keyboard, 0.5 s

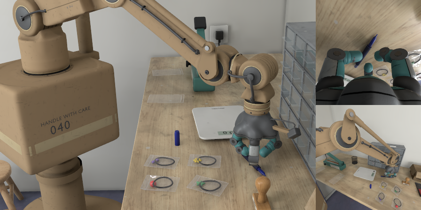R 214 522 894, 0 100 0, -96 0 -27, 30, tips 0 -25 110, 22 13 110, -22 13 110. Camera 560, -2 39 92, 100 5 0

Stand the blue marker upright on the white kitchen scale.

> f27 s1
